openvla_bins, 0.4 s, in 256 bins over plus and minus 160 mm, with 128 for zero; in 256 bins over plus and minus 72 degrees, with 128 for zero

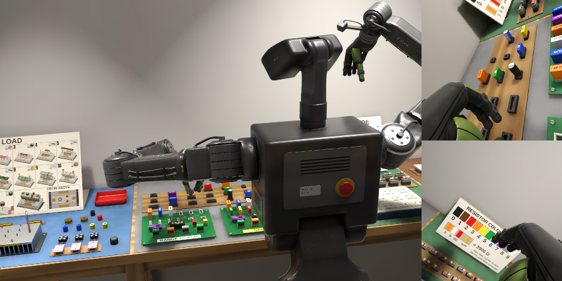R 476 -217 1502, 4 95 31, -13 -30 94, 96, tips 15 -12 123, 21 106 124, 4 106 125, -13 107 122, -28 104 102. L -63 183 1665, 10 93 36, -69 32 -64, 18, tips 16 -30 124, 24 -64 125, 6 -63 126, -10 -40 63, -21 -39 57. Base. Camera 753, -5 -95 -31

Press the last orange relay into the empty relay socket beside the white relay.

128 128 128 128 128 128 255 128 128 128 128 128 128 128 128 128 128 128 128 128 128 128 172 110 174 130 88 113 47 127 128 129 127 129 128 128 128 128 128 128 129 128 129 129 128 128 128
